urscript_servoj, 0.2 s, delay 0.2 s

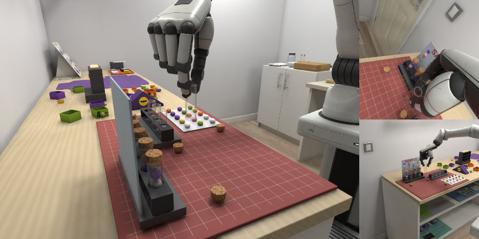R joints 15 22 79 14 62 -71, 734 -65 182, 2 1 -100, 90 45 2, 8, tips 21 45 176, 22 85 178, 10 64 89, -14 60 79, -31 59 73. Torso joints 427. Camera 1007 302 277, -52 -78 -35, -83 56 -2
servoj([0.2552, 0.3792, 1.3850, 0.2462, 1.0749, -1.2368])
rq_move(240)
set_thumb([0.021, 0.045, 0.176])
set_index([0.022, 0.085, 0.178])
set_middle([0.010, 0.064, 0.089])
set_ring([-0.014, 0.060, 0.079])
set_little([-0.031, 0.059, 0.073])
set_torso([0.427])

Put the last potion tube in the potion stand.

servoj([0.4177, 0.4664, 1.2457, 0.2263, 1.2382, -1.4135])
rq_move(255)
set_thumb([0.022, 0.057, 0.173])
set_index([0.024, 0.073, 0.174])
set_middle([0.010, 0.063, 0.089])
set_ring([-0.015, 0.060, 0.079])
set_little([-0.030, 0.059, 0.073])
